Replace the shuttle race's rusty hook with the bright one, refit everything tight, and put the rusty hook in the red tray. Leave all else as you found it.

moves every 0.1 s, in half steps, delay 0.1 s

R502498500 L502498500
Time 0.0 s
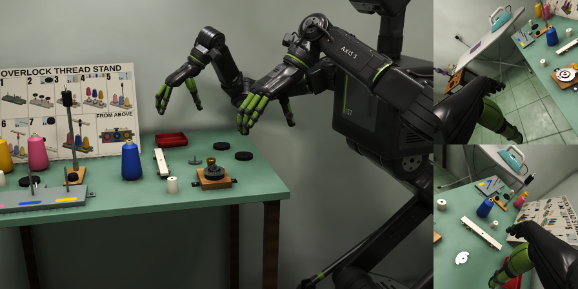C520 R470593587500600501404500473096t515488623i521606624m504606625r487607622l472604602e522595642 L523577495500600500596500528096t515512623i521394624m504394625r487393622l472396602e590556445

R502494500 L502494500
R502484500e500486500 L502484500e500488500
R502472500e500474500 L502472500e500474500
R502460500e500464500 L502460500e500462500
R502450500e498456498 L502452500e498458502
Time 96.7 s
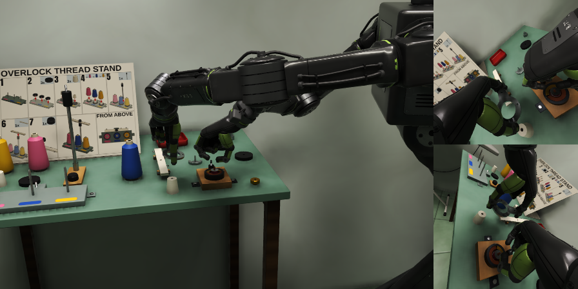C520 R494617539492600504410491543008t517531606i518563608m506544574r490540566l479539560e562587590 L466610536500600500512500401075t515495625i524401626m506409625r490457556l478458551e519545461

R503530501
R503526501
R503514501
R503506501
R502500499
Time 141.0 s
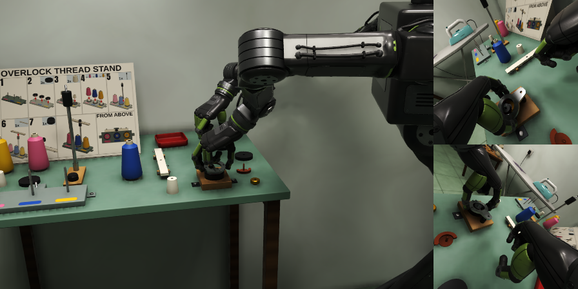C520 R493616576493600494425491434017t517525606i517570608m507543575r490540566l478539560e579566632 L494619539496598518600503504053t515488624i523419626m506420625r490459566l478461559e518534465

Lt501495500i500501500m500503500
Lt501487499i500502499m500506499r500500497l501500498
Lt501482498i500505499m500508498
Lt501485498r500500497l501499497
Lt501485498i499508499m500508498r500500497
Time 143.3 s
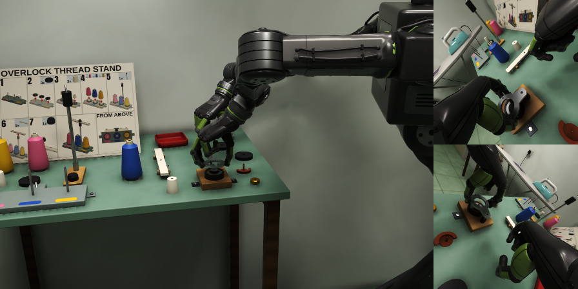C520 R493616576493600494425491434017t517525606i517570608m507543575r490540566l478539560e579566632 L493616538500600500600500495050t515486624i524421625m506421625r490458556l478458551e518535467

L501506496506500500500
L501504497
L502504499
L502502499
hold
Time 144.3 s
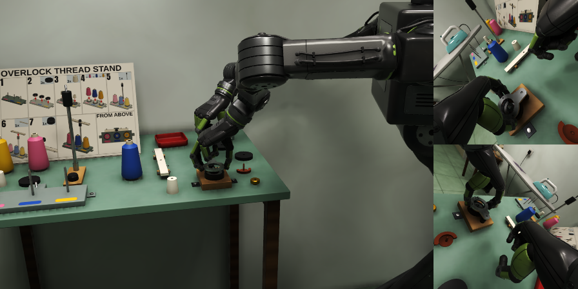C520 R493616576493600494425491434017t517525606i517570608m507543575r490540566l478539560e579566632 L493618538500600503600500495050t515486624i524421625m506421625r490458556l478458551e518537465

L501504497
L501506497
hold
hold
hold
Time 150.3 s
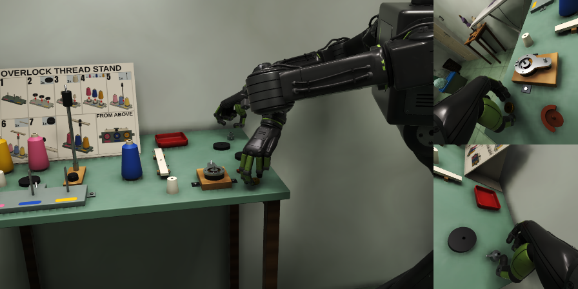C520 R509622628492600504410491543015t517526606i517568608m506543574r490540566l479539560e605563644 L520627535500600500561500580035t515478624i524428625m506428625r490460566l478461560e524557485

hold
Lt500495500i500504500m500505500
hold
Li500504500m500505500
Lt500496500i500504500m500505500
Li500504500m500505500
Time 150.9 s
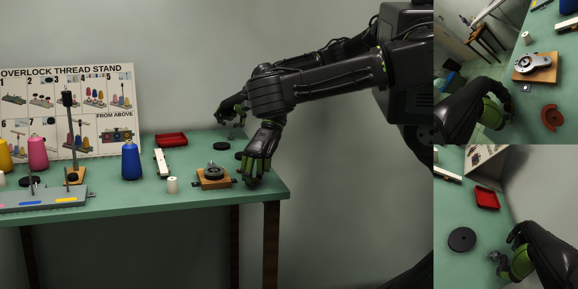C520 R509622628492600504410491543015t517526606i517568608m506543574r490540566l479539560e605563644 L520628535500600500561500580026t515474624i524432625m506433625r490460566l478461560e524558485

Lt500496500i500504500m500505500
Lt500501500i500504500m500501500
Li500504500m500499500
Li500505500
Li500503500
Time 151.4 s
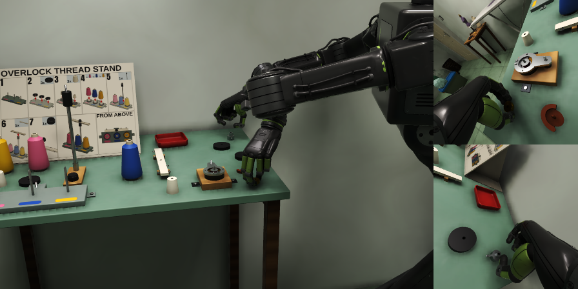C520 R509622628492600504410491543015t517526606i517568608m506543574r490540566l479539560e605563644 L520628535500600500561500580021t515473624i524438625m506436625r490460566l478461560e524558485

Lt500494499i500501499m500503499
Lt501492498r500500497l501499498
Lm500503499
Lt501494499i499503499m500503499r500500497l501500497
Li499504499m500504499r500500497l500500498
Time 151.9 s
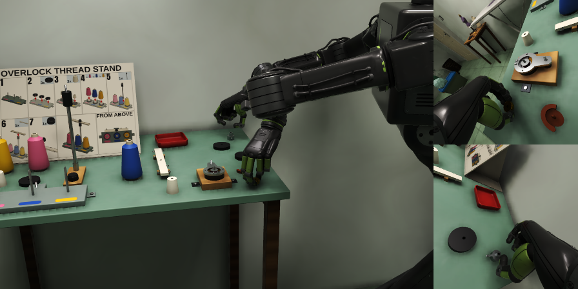C520 R509622628492600504410491543015t517526606i517568608m506543574r490540566l479539560e605563644 L520628535500600500561500580018t515471624i524438625m506437625r490460564l479461558e524558485

Lt500493499i499505499r500500497l500500498
Li499504499r500500497l500499498
L501494497r500500497l501499498
L499476498l501499498
L499454498
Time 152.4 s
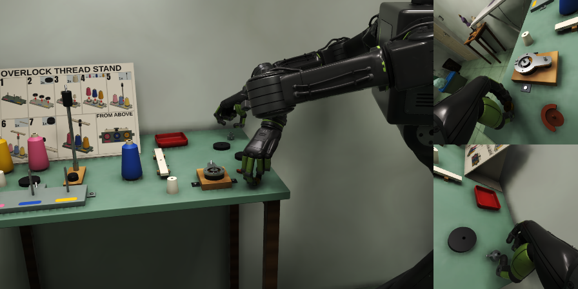C520 R509622628492600504410491543015t517526606i517568608m506543574r490540566l479539560e605563644 L520628535500600500561500580018t515471624i524439625m506438625r490460560l479460554e524557485

L494440502r500499498l500499498e489450504
L485438505500498500500e490444508
L469444514500490500500e497472511
L452456520500480500500r499498499l500500499e504496520
L430472529500472500500e511496541
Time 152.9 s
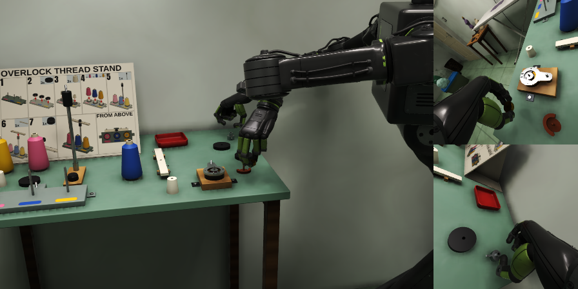C520 R509622628492600504410491543015t517526606i517568608m506543574r490540566l479539560e605563644 L516614537500600500558500582018t515471624i523439625m506438625r490459557l479459552e522548485

L414484539500468500500t501491498m500504498
L416490538500468500500t501492498
L427496533501470502500t501490497i499505499m500505498
L449506523503480501500t501489497l500499500
L468518513r500499499
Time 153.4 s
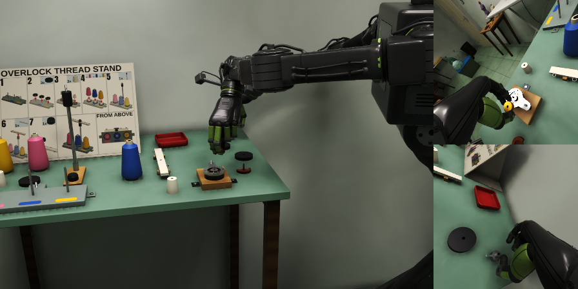C520 R509622628492600504410491543015t517526606i517568608m506543574r490540566l479539560e605563644 L495610546501600499533500594018t515471624i523438625m507438625r490458556l478459551e528547500

L484518503501498504500m499505498
hold
Lt500493499i500504499m500504499
hold
hold
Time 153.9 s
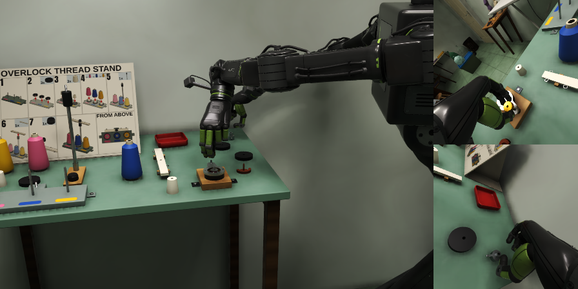C520 R509622628492600504410491543015t517526606i517568608m506543574r490540566l479539560e605563644 L491613548500600500529500596018t515471624i524438626m506438625r490457556l478458551e532549506

L504500499t501492498
L504504499
L504506499
L503504497
L501502497
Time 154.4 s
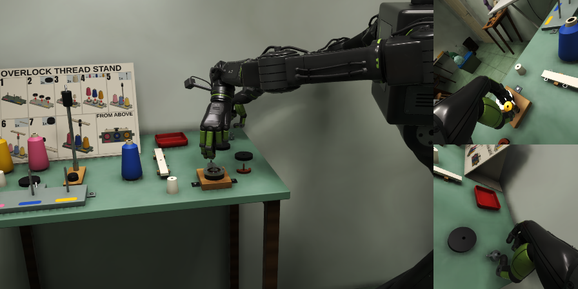C520 R509622628492600504410491543015t517526606i517568608m506543574r490540566l479539560e605563644 L491614548500600500529500596018t515471625i524439626m507438625r490457556l478458551e532550506

L499502496
L501502496
L504500494
L505498496
L504498501
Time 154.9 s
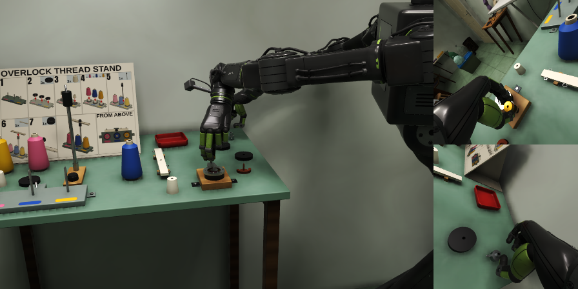C520 R509622628492600504410491543015t517526606i517568608m506543574r490540566l479539560e605563644 L491615548500600500529500596018t515471625i524439626m507438625r490457556l478458551e532550506

hold
L500500500
L499500496
hold
L503500495
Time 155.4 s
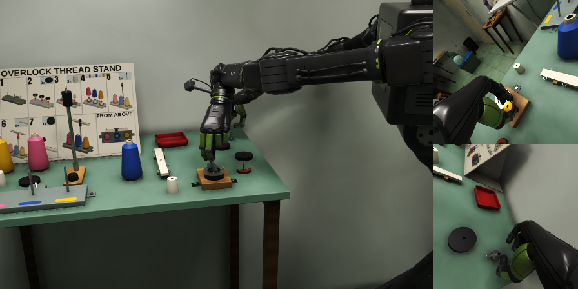C520 R509622628492600504410491543015t517526606i517568608m506543574r490540566l479539560e605563644 L491615549500600500529500596018t515471625i524439626m507437625r490457556l478458551e533551507

L504498494
L504500494
L501500497
L502502499
L504502499
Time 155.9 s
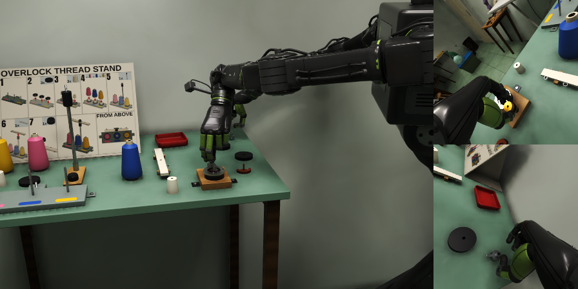C520 R509622628492600504410491543015t517526606i517568608m506543574r490540566l479539560e605563644 L491616548500600500529500596018t515471625i524439626m507438625r490457556l478458551e533551506

hold
hold
L501498497
hold
hold
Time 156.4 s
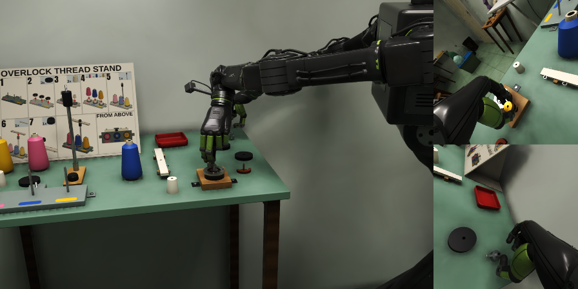C520 R509622628492600504410491543015t517526606i517568608m506543574r490540566l479539560e605563644 L491617548500600500529500596018t515471625i524439626m507438625r490457556l478458551e533551507

hold
hold
L503498497
L504498494
hold
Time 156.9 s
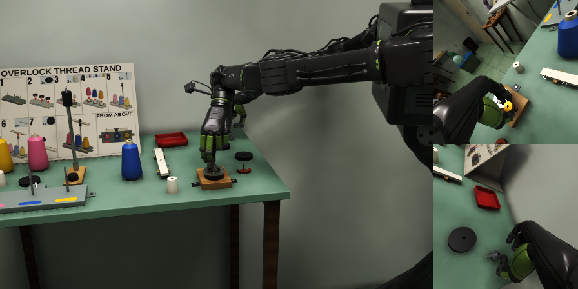C520 R509622628492600504410491543015t517526606i517568608m506543574r490540566l479539560e605563644 L491617548500600500529500596018t515471625i524438626m507437625r490457556l478458551e533551507

L503496497
Lt501491497i499505498m499504498
Lt501492498i499504498
Lt501488497i498506498m499505498
L503498497500502500500t501484495i498508497m500507497
L503500497500518500500
L503500497500548500500t501483495i499510497m500508497
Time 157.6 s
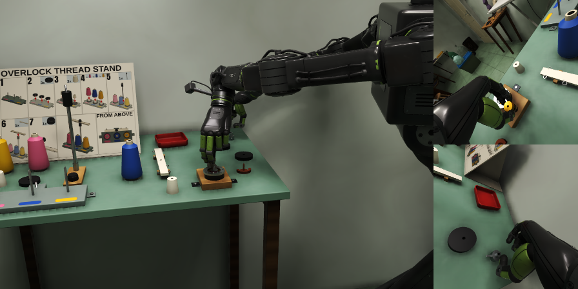C520 R509622628492600504410491543015t517526606i517568608m506543574r490540566l479539560e605563644 L491617548500600500530500595017t516470624i524438625m506438625r490457556l478458551e533551507

L503498497502574499500t500488497i499508498m500506498e464510430
L503498497502590499500t499489497e464518417
L504498499502602499500t499487496e468518409
L504498499500610500500t499484495i498509497m500507497e472510402
L504498499500612500500i498510497
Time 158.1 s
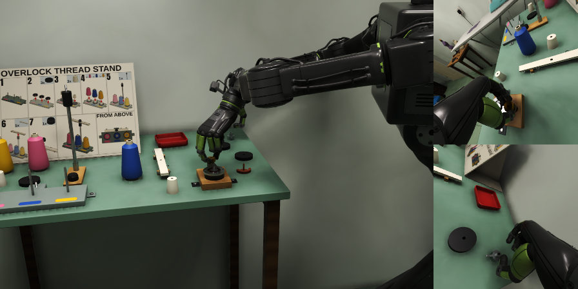C520 R509622628492600504410491543015t517526606i517568608m506543574r490540566l479539560e605563644 L491617548500600500584500555017t517470624i524438625m506439625r490457556l478458551e524554488

L504498499502610499500t499484495
L504498499502610499500e485478410
L504498499502608499500
L504498499501604497500
L504500499501594497500e497472459
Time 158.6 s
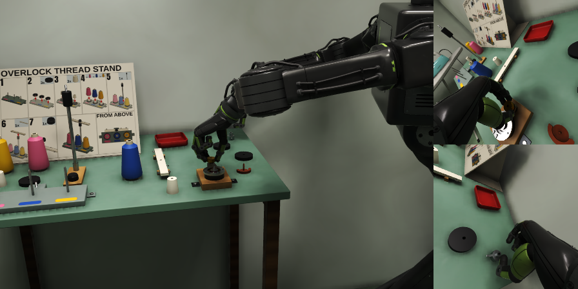C520 R509622628492600504410491543015t517526606i517568608m506543574r490540566l479539560e606563644 L491617548500600499590500457016t515470624i524438626m506438625r490457556l478458551e519550463

L504498499502576499500
L506498498502564499500
L504498499501560497500t502485496m500510497
L504498499501560497500
L504498499502560499500
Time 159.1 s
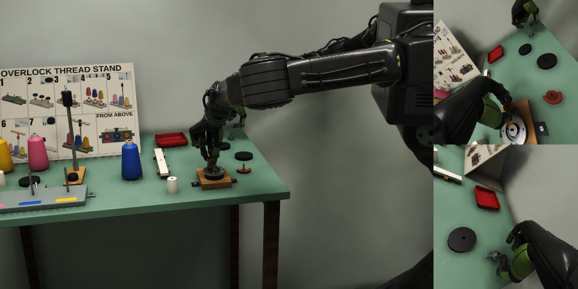C520 R509622628492600504410491543015t517526606i517568608m506543574r490540566l479539560e606563644 L491617548500600499540500408016t514469624i524439625m506437625r490457556l478458551e519545456

L504496499502558499500
L504496499501560497500
L504496499501570497500
L503496497501580497500
L503496497502580499500
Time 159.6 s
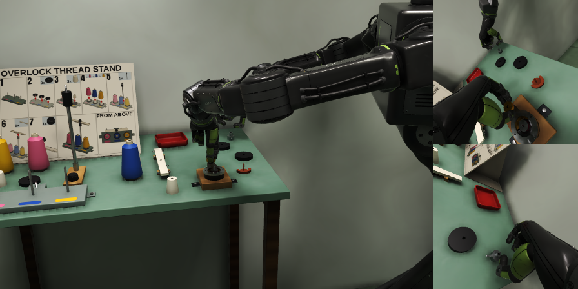C520 R509622628492600504410491543015t517526606i517568608m506543574r490540566l479539560e606563644 L491617548499600499484499401017t514470624i524439625m507438626r490457556l478458551e520553461

L503496497502574499500t503483495m499509496
L503496497500568500500
L503496497500562500500
L505496496500540500500
hold
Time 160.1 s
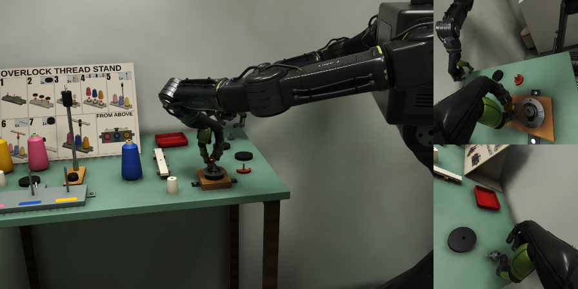C520 R509622628492600504410491543015t517526606i517568608m506543574r490540566l479539560e606563644 L491618548500600500427500432016t516471625i524439625m506439625r490457556l478458551e524555485

L504496494
hold
Lt501486496i499507498m500506497
L502496493500500500500t500495499i500503499m500502499
L501496491500498500500t500501500i500499500m500499500
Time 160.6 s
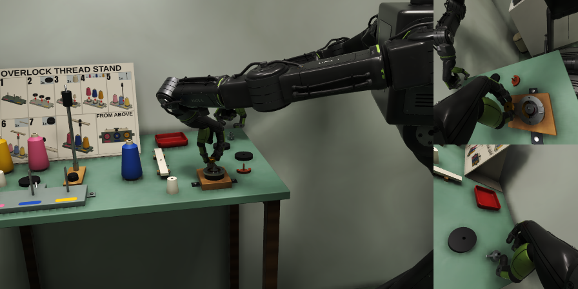C520 R509622628492600504410491543015t517526606i517568608m506543574r490540566l479539560e606563644 L491618548500600500422500437016t516471625i524439625m506439625r490457556l478458551e525554489

L501496491501476502500t500503500i500497500m500498500
L502496493498452501500t501505500i500496500m500496500e480504414
L504496492500440500500
L503496497500434500500t500501500
L504498499500426500500e489486422
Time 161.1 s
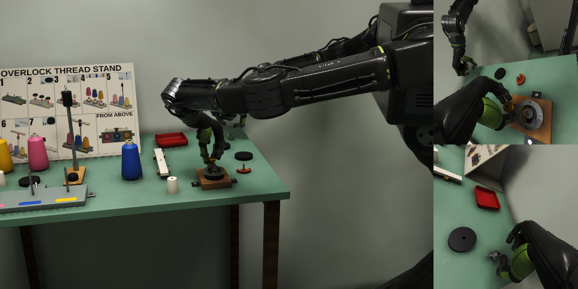C520 R509622628492600504410491543015t517526606i517568608m506543574r490540566l479539560e606563644 L491617547500600500442500419026t516476625i524435626m506434626r490457556l478458551e521555474

L503498501500418500500m500501499
L504500499500420500500
L503500497500430500500i500498500m500499500r500500501
L503498497500438500500m500499500r500501502l500501501e494452483
L503500497500442500500
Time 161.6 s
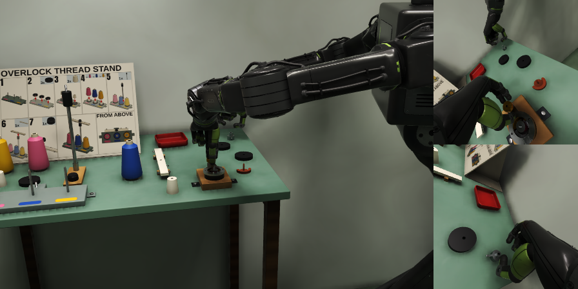C520 R509622628492600504410491543015t517526606i517568608m506543574r490540566l479539560e606563644 L491617548500600499507499400026t516475625i524434626m506433625r490457556l478458551e519548458

L503500497500442500500e499492496
L504498499500436500500l500500501e504528492
L499498498500432500500m500501500
L497496499501428502500
L500498500501414502500m500502500l501500500
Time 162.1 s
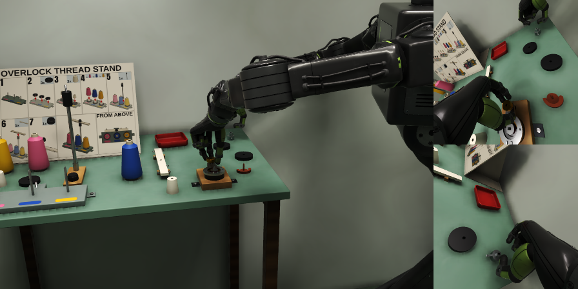C520 R509622628492600504410491543015t517526606i517568608m506543574r490540566l479539560e606563644 L492617548500600499559499419028t516475625i524433626m506432625r490458558l478459553e519547456

L503498501500396500500m500501500
L501496502500386500500
L501496502499382503500e514526601
L502498499498382501500r500500501l500501501
L502498499498382501500t499495500i500504500m501503500r500502508l501502507e530522610
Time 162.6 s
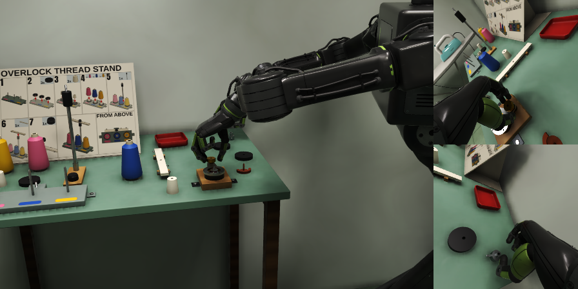C520 R509622628492600504410491543015t517526606i517568608m506543574r490540566l479539560e606563644 L491617548500600500600500500027t516475625i524432626m506433625r490458558l478459553e521555472

L501500497498384501500t499494500i500506500m501505500
L501498497497390499500t499494500i500506500m500505500e544506608
L503498497499422498500t500499500i499506500m500499500
Lt501495499i499503499m500503499e512486536
L503500497500526500500t502488497i499505498m500506498r500500498l500500498
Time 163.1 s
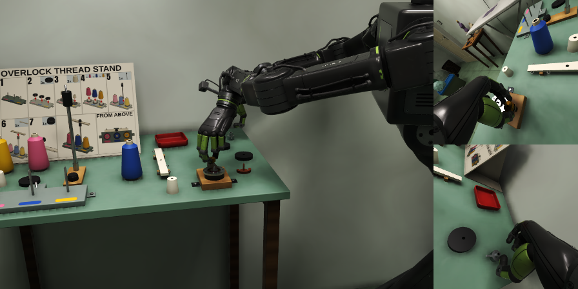C520 R509622629492600504410491543015t517526606i517568608m506543574r490540566l479539560e605563644 L491617549500600500556500583019t514471625i524438626m506436626r490460566l479461559e530558498

L505498496500576500500t503485495i498507497m499509497r500500497
L503498497502604499500t502487496m499507497r500500497l501500497
L503498497502614499500r500500497
L503498497500616500500t499487496i499509497r500500497l501499498
L503498497500618500500t499485495r500500497l500500498e478472402
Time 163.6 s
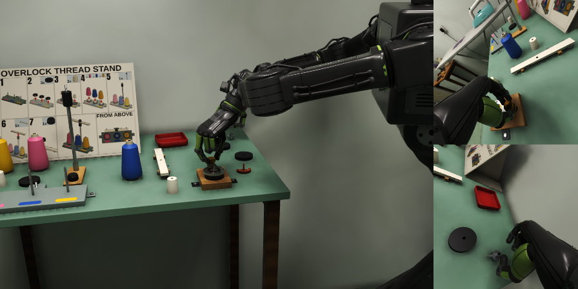C520 R509622628492600504410491543015t517526606i517568608m506543574r490540566l479539560e605563644 L491617548500600500595500532017t517469624i523437626m506438625r490460562l479461556e523555481

L503498497502616499500t498484495i499510497m500507497r500500497l500500498
L505498496501616497500l500500498e492468418
L503498497502604499500m500508497r500499497l500499498
L503498497502582499500i498511497l500499498
L503498497501568497500
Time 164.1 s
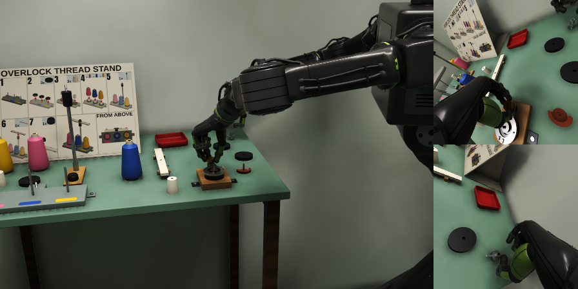C520 R509622628492600504410491543015t517526606i517568608m506543574r490540566l479539560e606563644 L491617548500600499574500433016t515468624i524437626m506436625r490460558l479460553e519548458

L503498497501564497500
L503498497501560497500t502486496m500510496r500499499l500499499
L503498497502558499500
L504496499502558499500
L504494499501560497500t502485495r499498499
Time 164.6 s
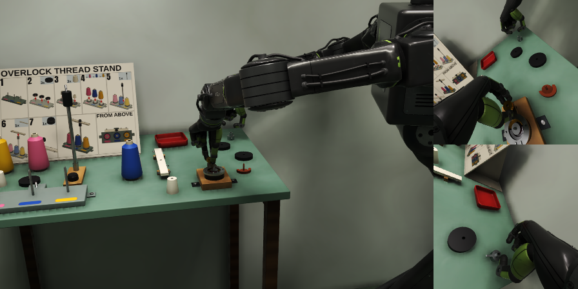C520 R509622628492600504410491543015t517526606i517568608m506543574r490540566l479539560e606563644 L491617548499600500525500403016t514468624i524438626m506436625r490458556l478459551e519546456

L503496497501568497500
L503496497502576499500
L503494497502578499500
L503494497501574497500
L503496495501568497500
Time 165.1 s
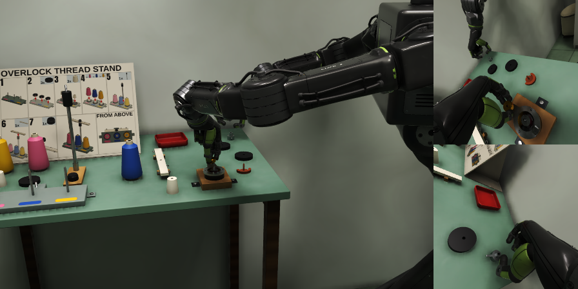C520 R509622628492600504410491543015t517526606i517568608m506543574r490540566l479539560e606563644 L491618548499600500462499408016t513468624i524438626m506436625r490457556l478458551e521555466

L503496495500564500500
L503496495500552500500
L503494495500528500500
hold
Lt504484495
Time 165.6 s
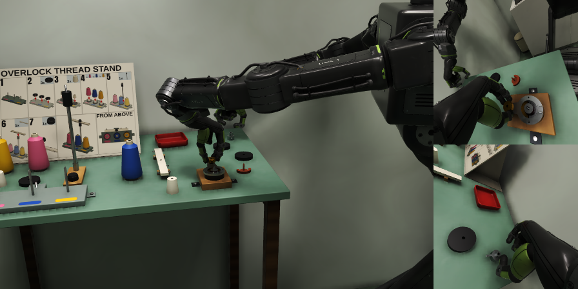C520 R509622629492600504410491543015t517526606i517568608m506543574r490540566l479539560e606563644 L491618548500600500423501437016t513469624i524439626m506437625r490457556l478458551e524554487

hold
Lt502490497i499505498m500505498
L504496494500500500500t500498500i500501500m500501500
L504496494500492500500t500502500i500498500m500498500
L503496497498468501500t500504500i500496500m500496500
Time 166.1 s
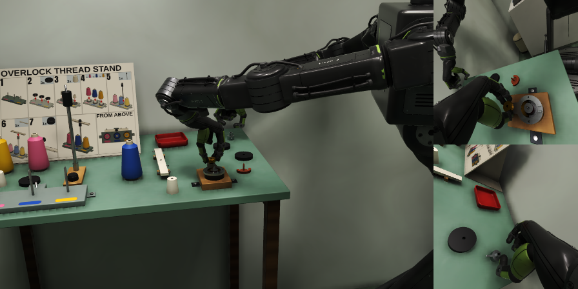C520 R509622628492600504410491543015t517526606i517568608m506543574r490540566l479539560e606563644 L491618548500600500422501437018t513470624i524438626m505436626r490457556l478458551e524554488

L503496497498446501500i500496500e483506415
L503496497500438500500
L504496499500432500500t501501500i500498500r500501502l500500502
L503498501500422500500m500501500e491486423
L503500501500418500500l500500502
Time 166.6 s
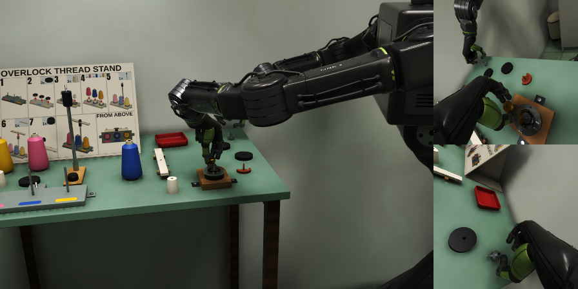C520 R509622628492600504410491543015t517526606i517568608m506543574r490540566l479539560e606563644 L491617547500600499464499407026t514474624i524433626m506432626r490457557l478458552e521556468

L504498499500424500500r500500502l501503503
L504498499500434500500t501500500m501500500r500502506l501501503e494460475
L501498497500438500500l500500503
L501500497500440500500r500501504l500500502e498478492
L504500499500438500500r500500502e504518488
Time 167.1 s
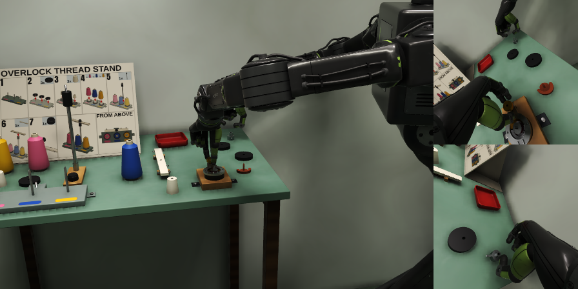C520 R509622628492600504410491543015t517526606i517568608m506543574r490540566l479539560e606563644 L491617548499600499527499404026t515474624i524433626m506433626r490460563l478460556e519546457

L504498499500432500500l501500501
L499496498500428500500l501500501
L499498498501418502500m499502499
L500498500501402502500l500501501
L500498500501388502500
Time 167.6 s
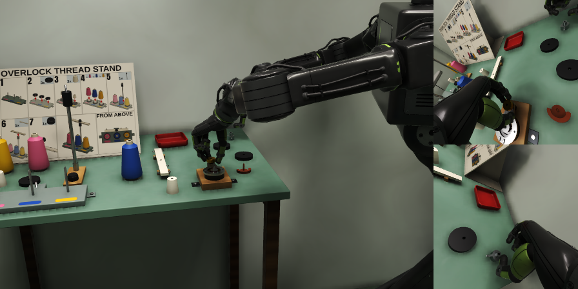C520 R509622628492600504410491543015t517526606i517568608m506543574r490540566l479539560e606563644 L492617548500600500582500442026t515474624i524433626m506432626r490460564l479460558e520551458

L501496502500384500500
L501498502498382501500m501500500r500500501e519526609
L500498500498382501500l501500501
L502498499498384501500t500495500i499506500m500505500r500500501
L503500497499386498500r500500501e538498608
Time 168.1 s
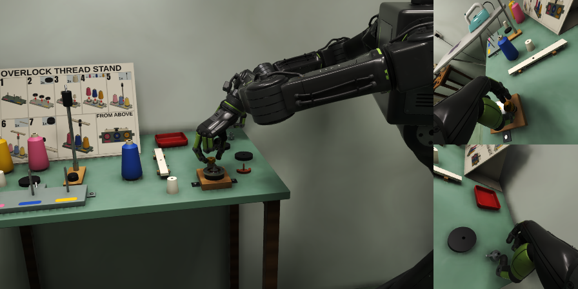C520 R509622628492600504410491543015t517526606i517568608m506543574r490540566l479539560e605563644 L491617549500600500589500545025t515473624i524433626m506433625r490460565l479461559e524559481

L503500497499406498500i500506500m500505500
L503498497498450501500t500499499i500502499m500501499
L503498497500502500500t502492498i499505498m500504498r500500499l500500499
L503498497500558500500t502485496i498508497m500507497r500500497l500500497e474490452
L503496497500596500500t502483495i498510497m500508497l501500497
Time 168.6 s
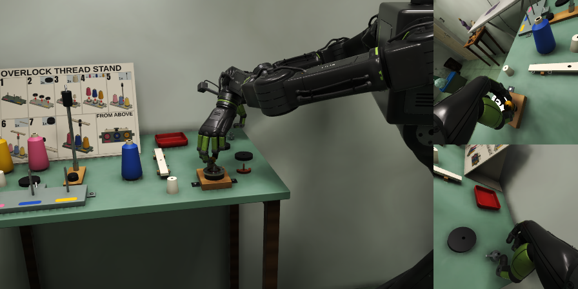C520 R509622628492600504410491543015t517526606i517568608m506543574r490540566l479539560e605563644 L491618549500600500561500579018t515470624i524437626m506436625r490460565l479461559e530559497

L503496497500612500500t501485495i499509497r500500497
L503498497502616499500t500489497i499507498m500505498r500500497l501499498
L503498497502616499500t500488497i498508498m500506498l500500498
L503496497502616499500t500486495i498509497r500500497l500500498
L503498497501616497500t500485495i498510497m499507497l500500498e490472413
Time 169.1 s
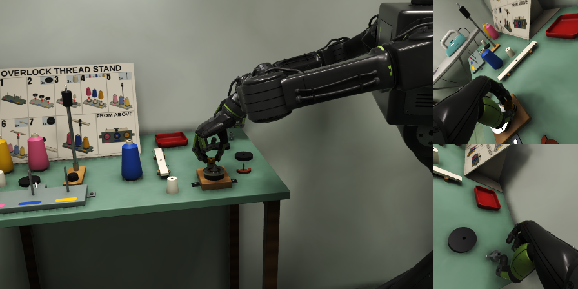C520 R509622628492600504410491543015t517526606i517568608m506543574r490540566l479539560e605563644 L491617548500600500599500487017t516469624i524436626m506436625r490460561l479461555e521555472

L503498497502612499500m499508497r500499497l500499498
L503496497502592499500l500499498
L503498497502576499500r500499498e497474478
L503498497501568497500
L503496497501564497500t500487496r500499499l500499499
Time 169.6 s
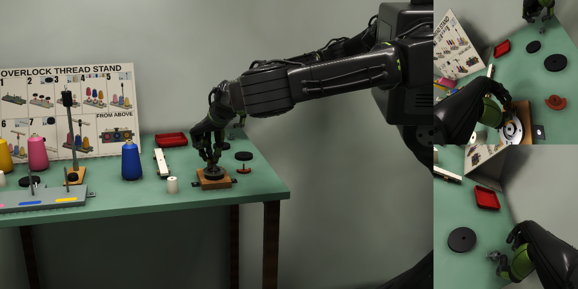C520 R509622628492600504410491543015t517526606i517568608m506543574r490540566l479539560e606563644 L491617548499600499553500415016t515468624i524436626m505436625r490459557l478460552e519548456

L504496499501562497500
L504496499502562499500
L504494499502564499500r499499499
L504494499501570497500e509550539
L503494497501578497500
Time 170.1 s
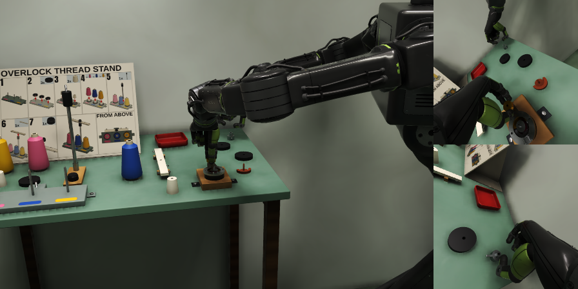C520 R509622628492600504410491543015t517526606i517568608m506543574r490540566l479539560e606563644 L491617548499600499497499400017t515468624i524437626m505436625r490458556l478459551e520551457

L503494497503580497500
L503494497502574499500
L503494497500568500500
L503496495500564500500
L503496495502552499500
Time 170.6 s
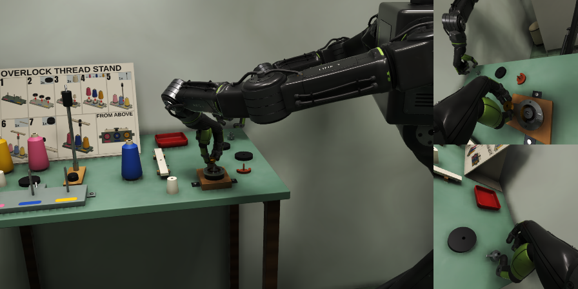C520 R509622628492600504410491543015t517526606i517568608m506543574r490540566l479539560e606563644 L491618548500600500435500424017t514469624i523438626m505436625r489458556l478459551e522556476

L504494494500528500500t501488497i499508498m501507497
Lt501486496m501508497
Lt502484495i499508497
hold
L503496495t502491498i499504499m500504498
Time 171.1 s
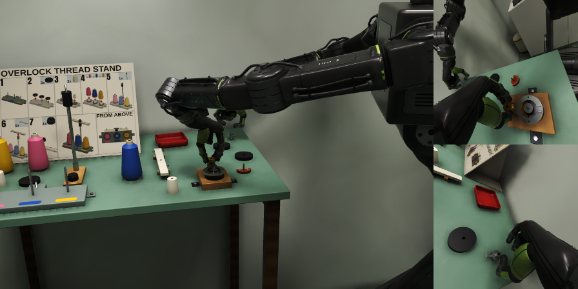C520 R509622628492600504410491543015t517526606i517568608m506543574r490540566l479539560e606563644 L491618548501600500422501438017t513469624i524439625m506436626r489458556l478459551e525555488

Lt500499500i500500501m500501500
L503496495501488502500t500502500i500498500m500498500
L503496495499464503500t500504500i500496500m500496500
L503496495498444501500e481506411
L504496499499438498500
